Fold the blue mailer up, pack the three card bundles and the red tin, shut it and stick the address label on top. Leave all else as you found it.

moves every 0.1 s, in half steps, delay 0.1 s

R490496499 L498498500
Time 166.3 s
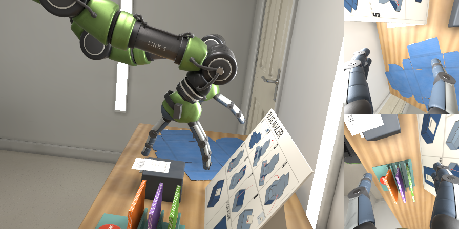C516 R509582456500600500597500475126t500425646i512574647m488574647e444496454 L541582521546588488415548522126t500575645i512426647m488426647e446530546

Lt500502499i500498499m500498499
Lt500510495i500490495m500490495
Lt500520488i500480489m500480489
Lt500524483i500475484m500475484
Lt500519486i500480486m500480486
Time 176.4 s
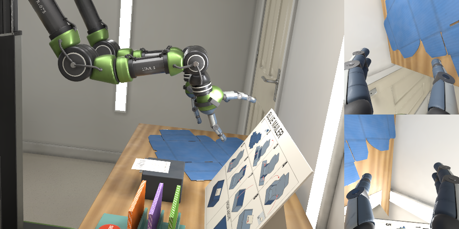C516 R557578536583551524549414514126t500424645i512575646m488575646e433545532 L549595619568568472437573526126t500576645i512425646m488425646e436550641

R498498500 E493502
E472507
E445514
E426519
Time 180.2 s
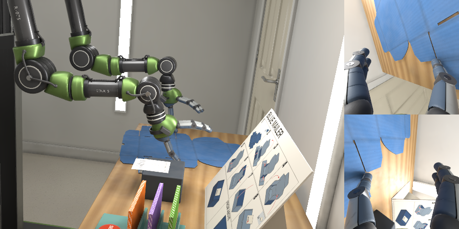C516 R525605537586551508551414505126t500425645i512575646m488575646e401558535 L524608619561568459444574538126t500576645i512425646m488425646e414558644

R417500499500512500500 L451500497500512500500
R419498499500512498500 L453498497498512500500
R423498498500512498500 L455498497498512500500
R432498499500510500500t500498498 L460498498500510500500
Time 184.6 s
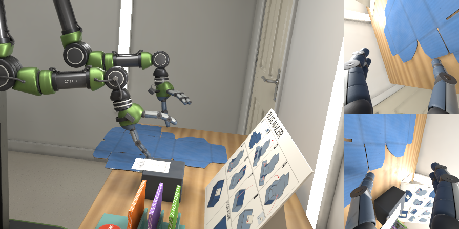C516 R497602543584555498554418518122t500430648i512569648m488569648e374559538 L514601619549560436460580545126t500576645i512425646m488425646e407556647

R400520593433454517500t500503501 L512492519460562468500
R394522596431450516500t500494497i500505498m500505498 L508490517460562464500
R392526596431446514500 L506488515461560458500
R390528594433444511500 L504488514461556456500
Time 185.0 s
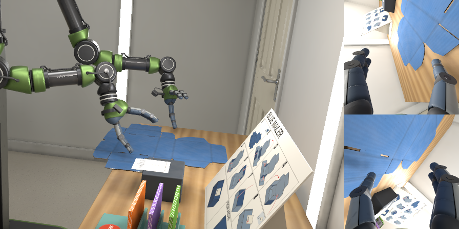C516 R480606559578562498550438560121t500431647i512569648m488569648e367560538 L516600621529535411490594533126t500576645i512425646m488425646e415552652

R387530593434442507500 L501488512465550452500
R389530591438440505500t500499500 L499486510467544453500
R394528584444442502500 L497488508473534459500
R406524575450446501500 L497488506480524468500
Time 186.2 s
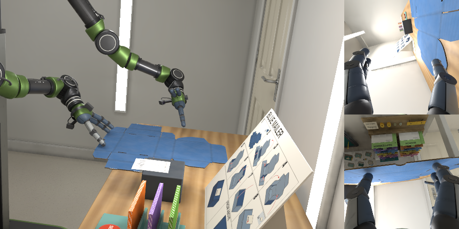C516 R449620586575566504500494600126t500426646i512572647m488572647e362559530 L516596623500503400534594503126t500576645i512425646m488425646e434541661

R510532497
R512528497
R510520497
Rt500501500
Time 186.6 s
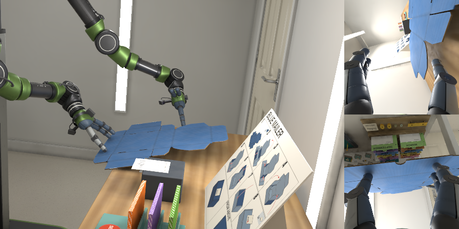C516 R450625585575566504500494600126t500426645i512572647m488572647e363560532 L516596623500503400534594503126t500576645i512425646m488425646e434541660

hold
hold
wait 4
Rt500501501
R500500498
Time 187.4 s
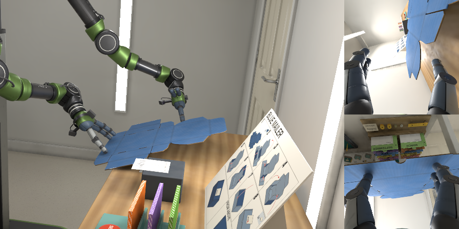C516 R451626585575566504500494600126t500426645i512572647m488572647e364560533 L516596623500503400534594503126t500576645i512425646m488425646e434541660

hold
hold
L497498488498500500500
Rt500501500 L497500476496500500500
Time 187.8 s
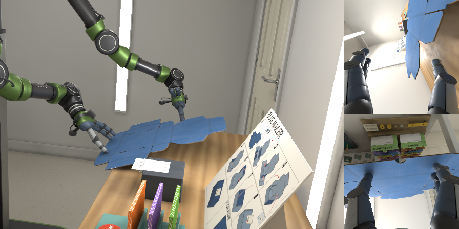C516 R451626585575566504500494600126t500427646i512572647m488572647e364560533 L516596623500503400534594503126t500576645i512425646m488425646e434541661

L495502456492500499500
L494502442490498497500
R498500500 L490502431488498497500
L490502429485496496500
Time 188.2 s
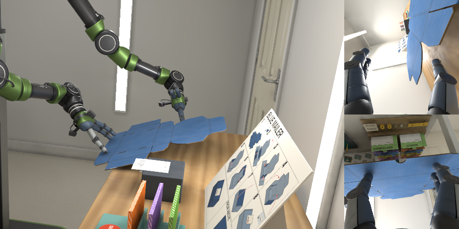C516 R451626585575566504500494600126t500427646i512572647m488572647e364560533 L515597618500499400534594499126t500576645i512425646m488425646e434541658

L491502435485496496500
R498498500 L490502447487496495500
R494482499502500496500 L492500465
R492462499501500490500
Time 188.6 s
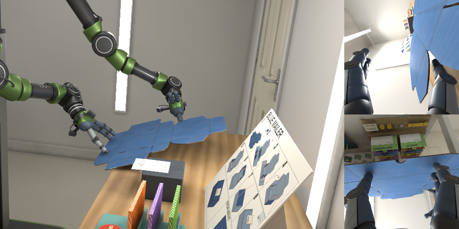C516 R451626585575566504500494600126t500427645i512572647m488572647e364560533 L514597607502491400536593492126t500576645i512425646m488425646e432543654

R504446498501500490500
R526440497501500492500t500499500
R558440494
R582444491
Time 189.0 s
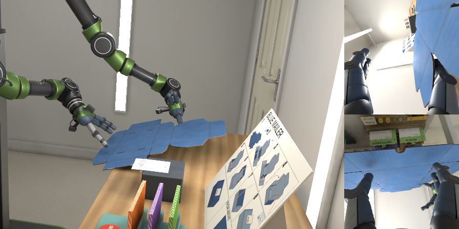C516 R452619585578562504500494600126t500427646i512572647m488572647e363559531 L514597605502490401537592491126t500576645i512425646m488425646e431544653

R597456489 Lt500499500
R602472491 Lt500499501
R587496490
R570518492
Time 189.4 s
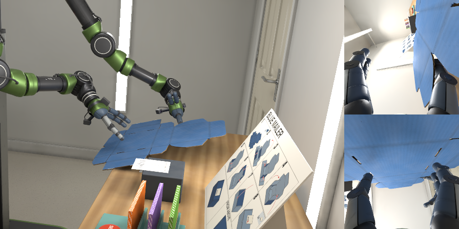C516 R467611584579562504500493600126t500426646i512572647m488572647e366560536 L514597605502490401537592491126t500576645i512425646m488425646e431544653

R542536495
R522544498
R508548497
R504544498
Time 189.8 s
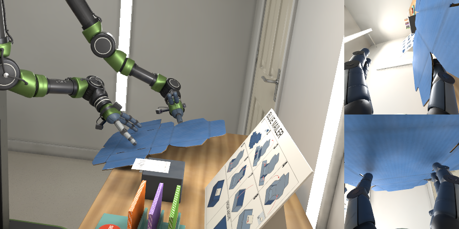C516 R476616583579562504500494600126t500426646i512572647m488572647e371560541 L514597605502490401537592491126t500576646i512425646m488425646e431544653

R500534498t500501500
Lt500499500
L500498498500500500500
Rt500503501 L500498498
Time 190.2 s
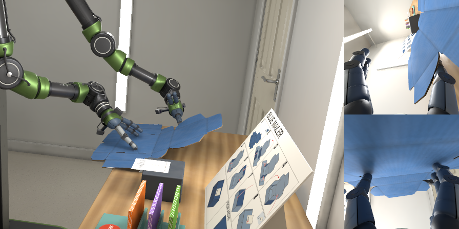C516 R477620583580560503500495600126t500425645i512572647m488572647e372559543 L513597605502489401537592491126t500578645i512425646m488425646e432543653

Lt500497501
Rt500503501
Lt500496501
Rt500504501 Lt500496502
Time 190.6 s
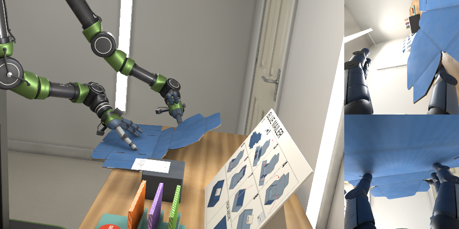C516 R477620583580560504500494600126t500425645i512572646m488572647e372559543 L514597605502489401537592491126t500577644i512425646m488425646e432543653

Rt500504502 L498498496500502496500
L491500495496506486500
L481496496493514475500
Rt500504502 L466488502492522465500t500496502
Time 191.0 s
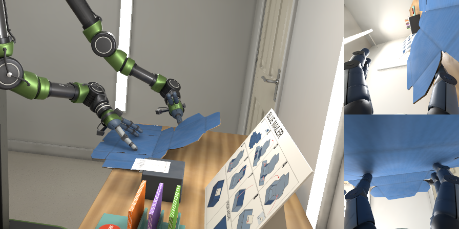C516 R477620583580561503500494600126t500425645i512573646m488572647e372559543 L513597605501489401539592490126t500577645i512425646m488425646e433543654

Rt500505502 L452482507493532458500
L441478512497538456500
L433482515499538458500
Rt500505502i500499501 L429486514502536462500
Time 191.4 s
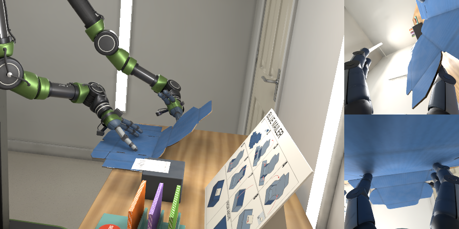C516 R477620583579561504500494600126t500426645i512573646m488572647e372559543 L507595606483487402555581479126t500576645i512425646m488425646e435541655

Rt500505502 L425494512504530467500
L425500510505528475500
L427506510506526483500
L433510511506526495500t500498501
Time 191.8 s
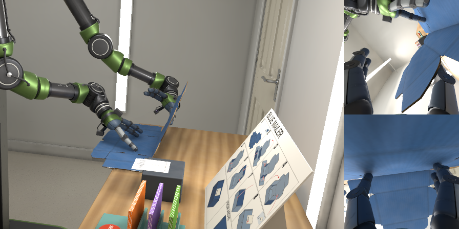C516 R477620583579561504500494600126t500426646i512573647m488572647e372559543 L495594608463495407566569470126t500575645i512425646m488425646e427546654

Ri500498501 L441510510507524505500
L448510506512520515500
L452510501516514516500
Rt500505502i500497501 L454514499517508512500
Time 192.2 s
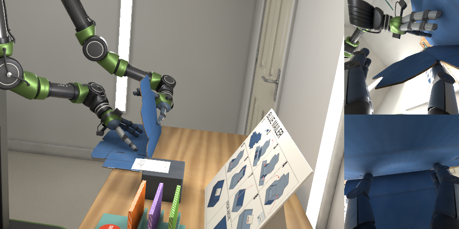C516 R477620583579561504500494600126t500426646i512573647m488572647e372559543 L484596610451499413562570464126t500574646i512425646m488425646e423549654

L459516496515502506500t500500499
Ri500497500
L490502499504496502500
L504490500500490504500t500500501
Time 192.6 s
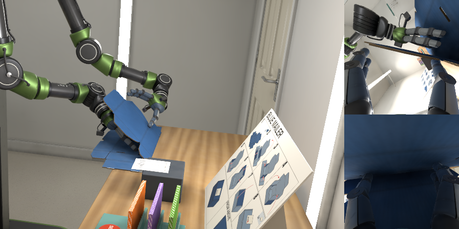C516 R477620583579561504500494600126t500426646i512573647m488572647e372559543 L478598610449504414558575468126t500575645i512425646m488425646e417552653

Ri500496501 L518482500499486506500
L537476504500486504500
Rt500506501i500496502 L548478513500490502500
L555484528502494500500t500500499
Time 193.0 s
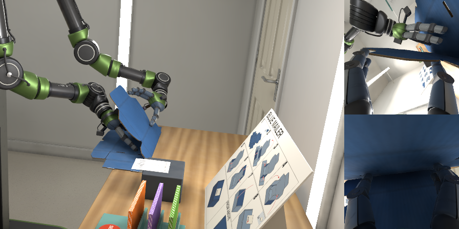C516 R477620583579561504500494600126t500426646i512573646m488572647e372559543 L480596610454502411558576472126t500575646i512425646m488425646e415552653

Ri500495502 L555492544502496498500
L549496559
L538500570502498498500
Ri500494502 L528500575502498498500t500501500
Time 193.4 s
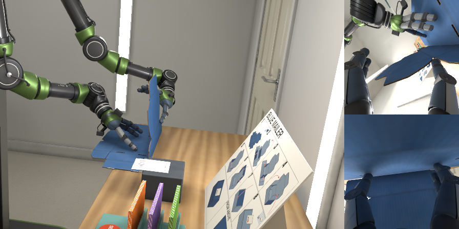C516 R477621583579561504500494600126t500427645i512574646m488572647e372559543 L489594616457503410560576474126t500575645i512425646m488425646e424548656

Rt500506503 L520502574
L513500567
Ri500494503 L508500551
hold
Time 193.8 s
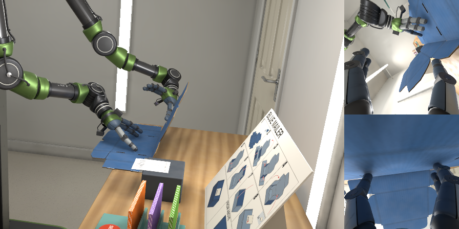C516 R477621583579561504499494600126t500426645i512573646m488572647e372559543 L494595629458504409561576475126t500576645i512425646m488425646e431542662

hold
Ri500494502
Rt500507503
hold
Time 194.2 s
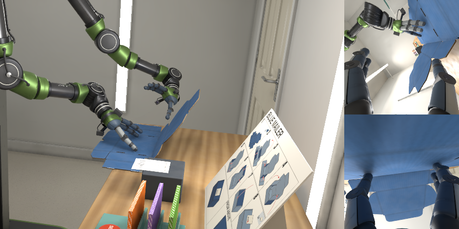C516 R477620583579561504499494600126t500426645i512573647m488572647e372559543 L494595632458504410561576475126t500576645i512425646m488425646e433541664

hold
Ri500493502
hold
L500500498
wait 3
R496502498t500510501i500490501m500493500 Lt500491501i500509501m500509501
R496492498t500512500i500487500m500488500 Lt500487501i500514501m500514501
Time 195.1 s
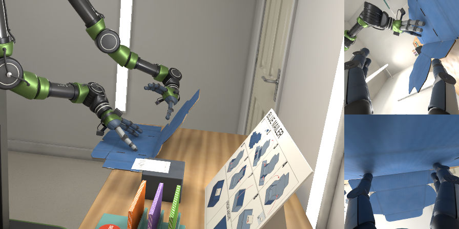C516 R477620583579561504500494600126t500426646i512573646m488572647e372559543 L494595632458504410561576475126t500576645i512425646m488425646e434540664

R498480498t500512500m500488500 Lt500488500i500513500m500513500
R498470496502500502500t500510499i500488500m500489499 Lt500489500i500511500m500511500
R500466496502500504500t500510500i500488500m500489500 L498498498t500490500i500511500m500511500
R500472496505500508500t500511500i500488500m500489500 L496496500t500489500i500512500m500512500
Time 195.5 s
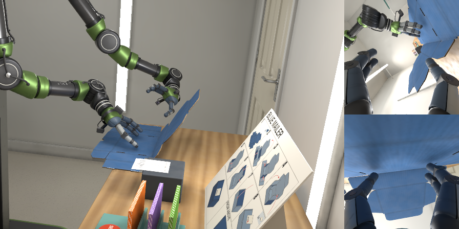C516 R477617583579562504500493600100t500440646i512558647m488557647e372560542 L495595632458504410561576475102t500561646i512441647m488441647e433541664

R502480498507498511500t500512500i500488500m500488500 L493490507t500489500i500511500m500511500
R504486498512498517500t500511500i500488500m500488500 L489486511500498500500t500490500i500511500m500511500
R506490495515496523500t500511500i500488500m500488500 L480488500496496504500t500489500i500510500m500510500
R507492491519494528500t500511500i500488500m500488500 L470494479493492509500t500496500i500505500m500505500
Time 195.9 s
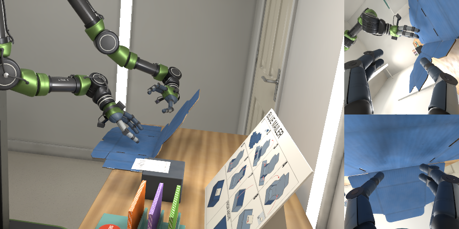C516 R477614583574567508499489599073t500454646i512544647m488543647e371560541 L494594634458504409561576476076t500548646i512455647m488455647e432541664

R507490491524492534500t500512500i500488500m500488500 L452504449488486517500t500496500i500504500m500504500
R509488489526490535500t500512500i500488500m500488500 L435512421484480524500i500501500m500501500
R509488489528488537500t500512500i500488500m500488500 L418516396483474530500t500493499i500505499m500505499
R507490487530486535500t500513500i500488500m500488500 L407516383482468536500t500499500i500501500m500501500
